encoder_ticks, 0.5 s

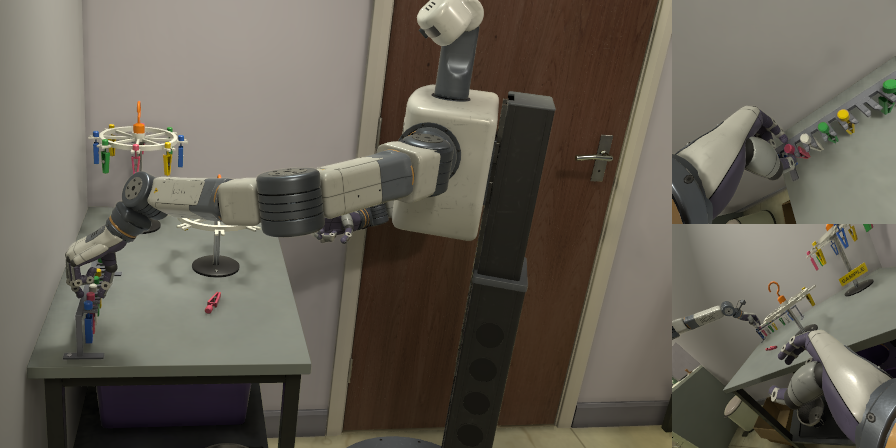R joints -34 48 -11 122 140 -33 -39, 292 -114 74, -15 97 -20, 97 19 18, 44, tips 15 17 124, 24 76 125, 7 76 126, -10 40 66, -21 39 60. L joints 90 64 -104 90 56 -55 63, 627 431 107, 0 0 -100, -92 -39 0, 12, tips 15 -28 124, 15 -66 125, 6 -44 74, -10 -40 66, -22 -39 60. Torso joints 683. Base. Camera -23 1523 748, 17 -92 -36, -97 -22 10
1664,2590,1925,3437,3640,1670,1603,44,15,17,124,24,76,125,7,76,126,-10,40,66,-21,39,60,3077,2773,860,3070,2691,1423,2770,12,15,-28,124,15,-66,125,6,-44,74,-10,-40,66,-22,-39,60,683,0,0,2048

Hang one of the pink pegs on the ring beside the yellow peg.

1664,2590,1925,3437,3640,1670,1603,43,15,17,124,23,76,125,7,77,125,-10,40,66,-21,39,60,3076,2773,860,3070,2690,1422,2770,2,15,-35,124,15,-58,126,6,-43,74,-10,-40,65,-21,-39,59,683,0,0,2048
